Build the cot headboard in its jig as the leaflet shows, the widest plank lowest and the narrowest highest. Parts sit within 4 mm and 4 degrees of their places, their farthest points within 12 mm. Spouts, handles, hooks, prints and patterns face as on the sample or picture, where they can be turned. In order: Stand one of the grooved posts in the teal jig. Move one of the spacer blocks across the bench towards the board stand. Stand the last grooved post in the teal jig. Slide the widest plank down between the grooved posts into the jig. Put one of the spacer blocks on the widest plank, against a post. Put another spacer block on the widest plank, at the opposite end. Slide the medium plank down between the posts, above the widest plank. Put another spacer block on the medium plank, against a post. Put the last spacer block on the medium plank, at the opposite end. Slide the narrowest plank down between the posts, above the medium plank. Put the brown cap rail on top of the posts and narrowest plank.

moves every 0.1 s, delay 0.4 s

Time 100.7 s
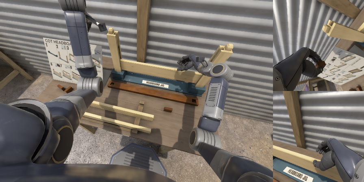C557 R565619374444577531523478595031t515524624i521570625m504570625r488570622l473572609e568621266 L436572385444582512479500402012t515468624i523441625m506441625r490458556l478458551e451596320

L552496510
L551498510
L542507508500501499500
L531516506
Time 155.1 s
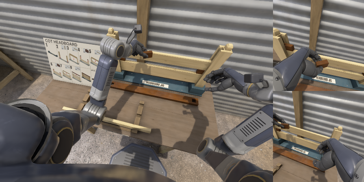C557 R576594320458587525525484596031t515524624i522570625m504570626r487571622l472572609e575625256 L517594370570571512516500401012t515466624i524438625m506439625r490457556l478459551e453619299

L551485497500508500500e523476519
L551485497501507500500e526476515
L552486497501507499500t502476490e528475512
L551486497500508499500
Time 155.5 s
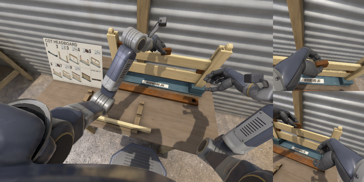C557 R576594320458587525525484596031t515524624i522570625m504570626r487571622l472572609e575625256 L540588369571571502504499400012t515466624i524438625m506439625r490457556l478459551e462610308

L551486498500508500500
L551486498501508500500
L550486498501508499500
L545487498500507499500
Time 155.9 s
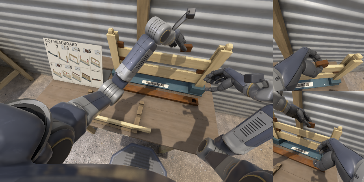C557 R576594320458587525525484596031t515524624i522570625m504570626r487571622l472572609e574625256 L560583368570571495494500400012t515466624i524439625m506439625r490457556l478459551e471602313

L538489498500505499500
L527492499501504499500
L516494500
L506497500500501500500
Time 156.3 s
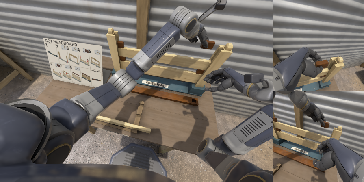C557 R576594319458587525525484596031t515524624i522570625m504570626r487571622l472572609e574625256 L583577367569571487481500402012t515466624i524439625m506439625r490457556l478459551e484589315

L501498499
hold
hold
hold
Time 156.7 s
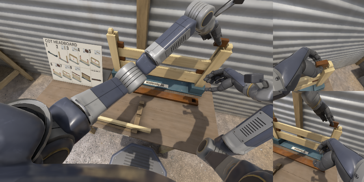C557 R576594319458587525525484596031t515524624i522570625m504570626r487571622l472572609e574625256 L594574367569571483476500403012t515466624i524439625m506439625r490457556l478459551e494578314

hold
R498499499 L497500500
R497499499 L496500500
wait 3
L498501498502500500500
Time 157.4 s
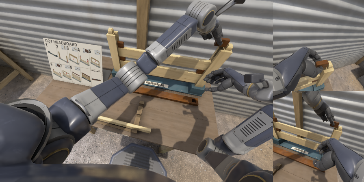C557 R576594319458587525525484596031t515524624i522570625m504570626r487571622l472572609e574625256 L594574367569571483476500403012t515466624i524439625m506439625r490457556l478459551e494578314

L498503498503500500500
L499506499503500499500
L499508499
L499512499
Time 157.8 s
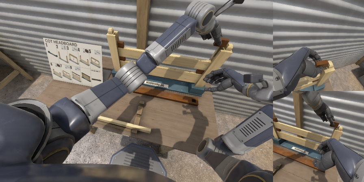C557 R575594319458587525525484596031t515524624i522570625m504570626r487571622l472572609e574625256 L594575367568571484476501403012t515466624i524439625m506439625r490457556l478459551e493579314

L499515499
L499524499
L499531499e492516497
L499530499
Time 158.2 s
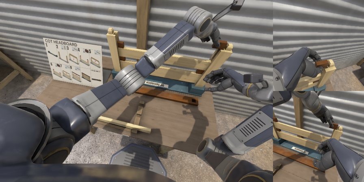C557 R575594319458587525525484596031t515524624i522570625m504570626r487571622l472572609e574625256 L594579367569571485476504403012t515466624i524439625m506439625r490457556l478459551e492582313

L499524499
L500518499
L500514499
L499507499
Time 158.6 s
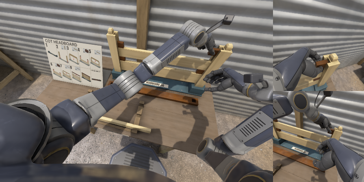C557 R575594319458587525525484596031t515524624i522570625m504570626r487571622l472572609e574625256 L594589367569571485476504403012t515466624i524439625m506439625r490457556l478459551e490587312

hold
hold
Lt501482494i498510497m500510496
Lt500494498i499504499m500504499
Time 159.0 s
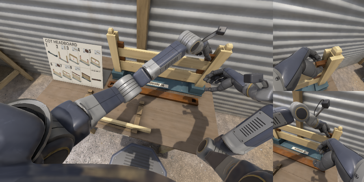C557 R575594319458587525525484596031t515524624i522570625m504570626r487571622l472572609e574625256 L594597367569571485476504403012t515466624i524439625m506439625r490457556l478459551e489592311

Lt500501500i500499500m500499500
Lt500502500i500498500m500498500
Lt500503500i500497500m500497500
hold
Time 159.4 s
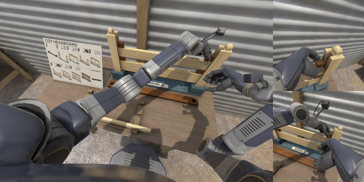C557 R575594320458587525525484596031t515524624i522570625m504570626r487571622l472572609e574625256 L594597367569571485476504403013t515466624i523438625m506439625r490457556l478459551e489592311

hold
Lt500502500m500499500r500502503l500501502
L498497499t500505500i500497500m500496500r500501503l501502505
L492491501t500506500i500496500m500495500r500502506l500501504
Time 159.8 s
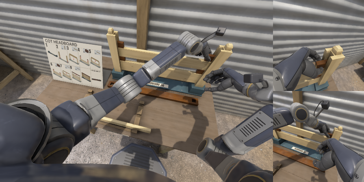C557 R575594319458587525525484596031t515524624i522570625m504570626r487571622l472572609e574625256 L594597367569571485476503403019t515469624i523435625m506436625r490457556l478459551e489592311

L484484503r500501504
L477478504l500500502
L475474505i500499500r500500502
L477476505r500500502
L483482503r500500502l500500502
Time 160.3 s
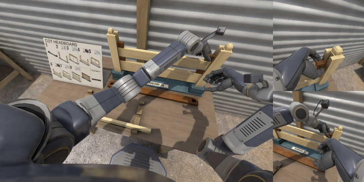C557 R575594319458587525525484596031t515524624i522570625m504570626r487571622l472572609e574625256 L592595368569571485476503403029t515475624i523432625m506431625r490459561l478460556e487592312

L491490501r500500502
L496496500
Lr500500501l501500501
Lr500501501
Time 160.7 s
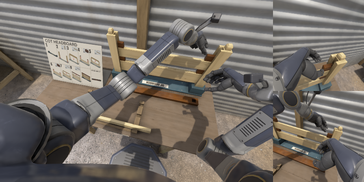C557 R575594319458587525525484596031t515524624i522570625m504570626r487571622l472572609e574625256 L583585370569571485476504403031t515476624i523430625m506430625r490459564l478460557e484591314

Ll501501501
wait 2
L500499498
hold
L499499499
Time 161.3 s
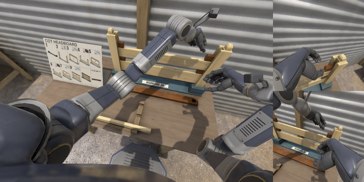C557 R575594319458587525525484596031t515524624i522570625m504570626r487571622l472572609e574625256 L581584370569571485476503403031t515476624i523430625m506430625r490460566l479461560e483591315

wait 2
Lt500501501i500498501
Lt500508502i500489502m500494501r500500504l500500501
Lt500521502i499479502m499482502r499498525l501503513
Lt500529499i498471499m499473501r497473550l499491537
Lt500527497i498476497m498472499r497446548l493458546
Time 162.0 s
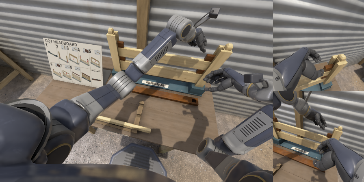C557 R575594319458587525525484596031t515524624i522570625m504570626r487571622l472572609e574625256 L582584370569571485476503403031t515476624i523430625m506430625r490460566l479461560e483591315

Lm499481498r498438527l491438528
Lr500464506l495449505
Lr501484498l499473493
Lr500493499l500490495
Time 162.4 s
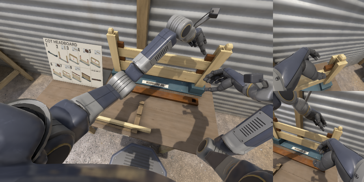C557 R575594319458587525525484596031t515524624i522570625m504570626r487571622l472572609e574625256 L582584370569571485476503403080t515501625i522403627m505408627r488448608l479460588e483591315

L493499498502498500500t500492501i500511501m500508500r500506499l501510504
L483497496504495499500t500489501i500515501m500512500r500511500l500511505
L471496494506491497500t500485501i500513500m500511500r500511500l500512503
L461495492509488496500t500487500i500511500m499512500r500511500l500512501e475529492
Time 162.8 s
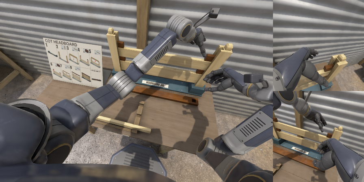C557 R575594319458587525525484596031t515524624i522570625m504570626r487571622l472572609e574625256 L582584370569571485476503403096t515512623i521395624m504394625r488397622l472399604e483591315

L456495490510486496500t500487500i500512500m499512500r500511500l500511500
L455495490510486496500t500487500i500512500m500512500r500511500l500503500
R494503498t500495500i499504500m500505500r500504499l500505500 L455495491511486496500t500488500i500506500m500512500r500512500l500503500
R484509495 L455495491511486496500t500497500i500505500m500505500r500505500
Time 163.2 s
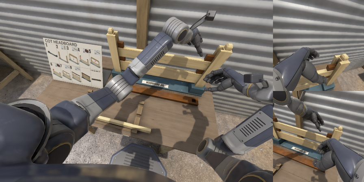C557 R575594319458587525525484596031t515524624i522570625m504570626r487571622l472572609e574625256 L573583369572570498486511402075t515498624i521410625m504406625r488407622l473414610e476600312

R471515492i500503500 L455495491510485496500t500498500m500505500r500505500
R461520490 L455495491510485496500i500501500m500501500
R456523489 L454496491511486497500t501489498i500505499m500504499
R454525489 L453497490511486497500t500497500i500502500m500501500e481520471
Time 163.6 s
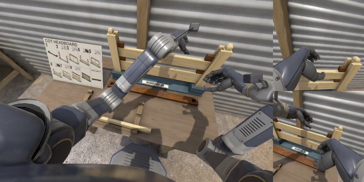C557 R574595319458587525525484596035t515522624i521572625m504572626r487573622l472575609e572626254 L554580366573563525508528404046t515483624i521423625m504422626r488422622l473422610e466613303

R454525488 L452499488510486497500t501489498i500507499m500505499
R455525488 L451502486509488497500t500503501i500498500m500501500
R455525488 L451506484507491499500
R455525488 L451510482505493501500t499506501
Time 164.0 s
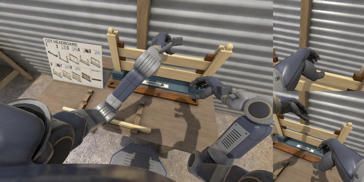C557 R557605315458587525525484596040t515519624i521574625m504575626r487575621l472577609e558632238 L534578363569553550530541414037t515478624i521427625m504425625r488425622l473423610e459623291

R455525488 L453515480503496502500m500499500
R456526489 L455518478501499502500
R456526489 L457521477499501503500
R456525489e503491477 L460523476497504505500
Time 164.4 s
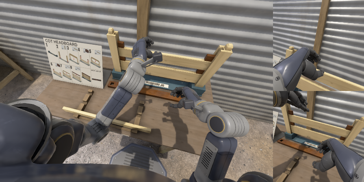C557 R537616310458587525525484596040t515519624i521574625m504575626r487575621l472577609e550631215 L512579357561544566545550426037t515479624i521426625m504427625r488425622l473423610e451631270

R456524489501499500500 L463525476495505506500
R458523489 L466525476495506506500
R459523489 L468526476494508506500
R459524489 L468527475494509506500
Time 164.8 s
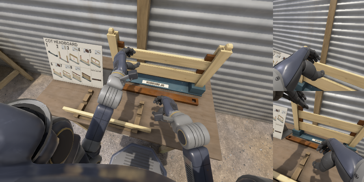C557 R520626306458587525524484596040t515519624i521574625m504575626r487575621l472577609e551628204 L495587349558546567544552427039t515480624i521426625m504426625r488425622l473423610e449632246

R460524490 L468528475493509506500
R463521491 L466527475493508506500
R469517493 L466528475494508507500
R479512495 L466529475494509507500
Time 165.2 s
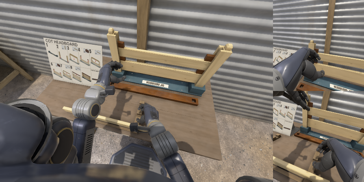C557 R499638301458587525523484596040t515519624i521574625m504575626r487575621l472577609e552626200 L478600337560557556530548418039t515481624i521426625m504426625r488425622l473423610e447622218

R487508496 L466528476493509506500e495491490
R494504498 L465528478493509506500
L464530481493509507500
L463531484493509507500
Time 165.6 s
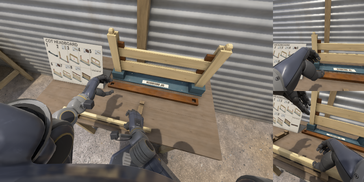C557 R485646298458587526524483596040t515519624i521574625m504575626r487575621l472577609e553628204 L465612327560567544517543411040t515481624i521426625m504426625r488425622l473423610e443615209

L463532487493509507500
L462533491493509507500e475503513
L463532494493509507500e471502514
L467528497494507506500e473501514
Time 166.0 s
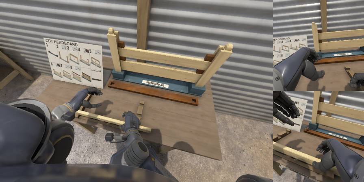C557 R481648297458587525524483596040t515519624i521574625m504575626r487575621l472577609e553629207 L447627316558577526499533406040t515481624i521426625m504426625r488425622l473423610e438613208

L473524499495506505500
L481517500496504504500
L488510500497502503500
L495504500499501502500
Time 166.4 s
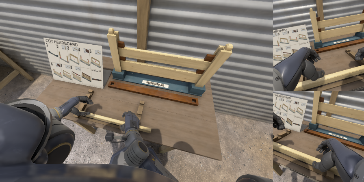C557 R481648297458587525524484596040t515519624i521574625m504575626r487575621l472577609e553629207 L432639311553584512485523404040t515481624i521426625m504426625r488425622l473423610e430614212

hold
hold
hold
hold
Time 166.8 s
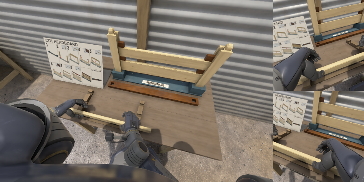C557 R481648297458587525524484596040t515519624i521574625m504575626r487575621l472577609e553629207 L423648311549587503477516404040t515481624i521426625m504426625r488425622l473423610e422614217

L502500500
R502500500 L503500500
hold
hold
hold
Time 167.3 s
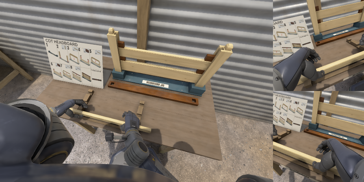C557 R481648297458587525524484596040t515519624i521574625m504575626r487575621l472577609e553629207 L423648311549587503477516404040t515481624i521426625m504426625r488425622l473423610e422614217

R501505500 L501505500
R501511500 L501512500
R501515499 L501516500
R501517499t500505500i500496500m500495500r500496500l500496500 L501517500t500495500i500503500m500504500r500505500l500502500
R501517500t500513500i500488500m500487500r500489500l500488500 L500517500t500488500i500511500m500511500r500513500l500510500
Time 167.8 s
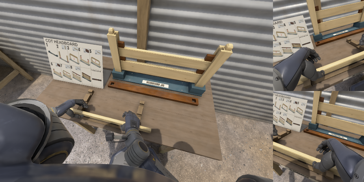C557 R481648297458587525524484596040t515519624i521574625m504575626r487575621l472577609e553629207 L423648311549587503477516404040t515481624i521426625m504426625r488425622l473423610e422614217

R501515500499500500500i500488500m500487500r500489500l500488500 L500516500500501500500t500488500m500511500r500513500l500510500
R501511500t500511500i500488500m500487499r500489500l500488500 L501512499t500489500i500511500m500512500r500512499l500511499
R501508500t500503500i500495500m500494499r500496500l500494500 L501508499t500496499i500503500m500501500r500503499
R501505499t501508497i499495498m501498498r500494500l500495500 L501504500t502480492i499510497m500504498r500503499l500504500
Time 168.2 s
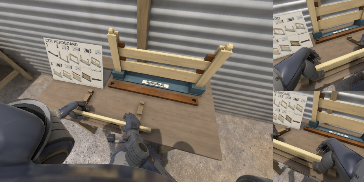C557 R482656297458587525524484596030t515524624i521569625m504569626r487570621l472572609e553628204 L423656312549587503477516404030t515476624i521430625m504430625r488431622l473427610e424616218

Rt503529487i499486494m501494497 Lt505461479i499519491m501509495r501505498
Rt506545474i499476488m501488494 Lt507453469i499526487m501513493r501507497
Rt507547470i499473486m501486493r501492497l501496499 Lt507455471r501508497
Rt507547470i500471486m501484493r502491496l501495499 L500499500t507455471i499529486m500515493l501504499
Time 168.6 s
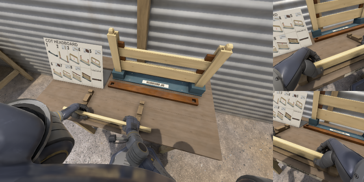C557 R482660297458587525524484596014t515531625i521561626m504560625r487560621l472560610e553628203 L423660311549587502476516404014t515467624i521438625m504438625r487439621l472438609e425617219

R501498500t506546470i502470485 L500498500
R501489500 L500490499t506456471
R501480500i499471486l501495499 L501480499
R501474500 L501474500
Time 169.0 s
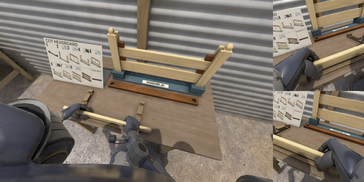C557 R482660297458588524523484596011t517535623i519561625m505560625r487559622l472559610e553628203 L423661311549587502475516404011t516464623i519437625m504438624r488439621l472438609e425617219

R503472500 L503472500
R512476500 L512476500
R524481501 L524481501
R536480502 L536479501e508498492
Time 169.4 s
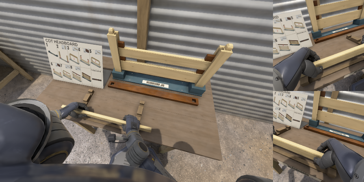C557 R482653297458587524523484596011t517534624i520560625m505559625r488559622l473558610e553628205 L423653311549587502475516404011t516464623i520438625m503439624r488439621l472439609e423616218

R544476503 L544475502500498499500e507497491
R547474502 L547473502e506498494
R548473503 L548473502e505499498
R548473505 L548472503
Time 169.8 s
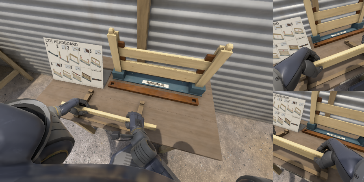C557 R491644298458587524523485596011t517534624i520560625m505559625r488559622l473558610e553626200 L433644312549587502475516404011t516464623i520438625m503439624r488439621l472439609e425615215

R547473506 L547471505
R546472509 L546471509
R544471513 L544471512
R538473516 L538472515
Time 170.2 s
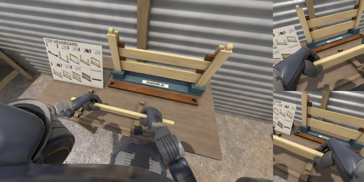C557 R512632299458587524523484596011t517534624i520560625m505559625r488559622l473558610e553623194 L453632314549587502476516404011t516464623i520438625m503439624r488439621l472439609e426615215

R533475517 L532474517
R527479516t504547470 L526478517501499500500t505456472l500503499e544526556
R518485513 L518484513500499500500e550518544
R512489510 L511490509
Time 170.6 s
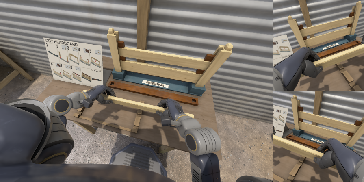C557 R530620304458587524522484596011t517534624i520560625m505559625r488559622l472558610e550629206 L472620319549587502476516404011t516464623i520438625m503439624r488439621l472439609e428624230

R510490508 L509491507e575501531
R510490508 L509490507e565495529
R510490509 L509489508e543492526
R509490509 L509490509e527492522
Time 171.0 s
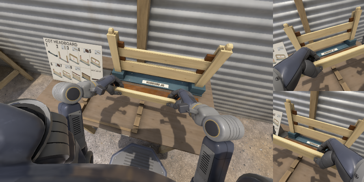C557 R539613310458587524523485596011t517534624i520560625m505559625r488559622l472558610e552632223 L480613325549587502476516404011t515464623i520438625m503439624r488439621l472439609e450633250

R513484517t503547470i499472486l502496498 L513484517e532486532
R520475529 L520475528500499499500
R524470537 L524469537
R523469539 L524468539
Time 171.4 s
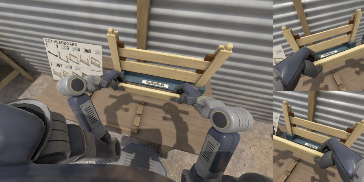C557 R542609314458587524523485596011t517534624i520560625m505559625r488559622l472558610e554633231 L484609328549587502476516404011t515464623i520438625m503439624r488439621l472439609e469631259

R520468538 L521468539
R518466537 L518467538
R516466538 L516466538
R514466539 L515466539
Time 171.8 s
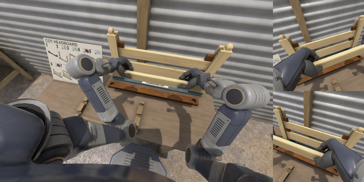C557 R552597329458587524523485596011t517534624i521560625m505559625r488559622l473559609e564626258 L493597343549587502476516404011t515464623i520438625m503439624r488439621l472439609e487618281

R512465539 L512465540e508463531
R509464539 L510464540e505461530
R508463539 L508464539e501462528
R506463539 L507464538
